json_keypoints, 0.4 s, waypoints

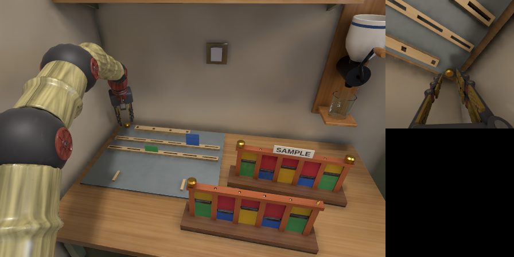R 622 653 887, 15 27 -95, -88 47 0, 38. Base. Camera 119 -228 1490, 61 55 -57, 66 -75 -2
{"arm": {"points": [603.9, 620.7, 1001.6, 647.0, 638.9, 887.4, 596.1, 666.4, 887.2]}, "base": [0.0, 0.0, 0.000]}

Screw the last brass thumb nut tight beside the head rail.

{"arm": {"points": [607.8, 625.0, 980.2, 651.3, 643.6, 866.2, 600.3, 671.1, 866.0]}}
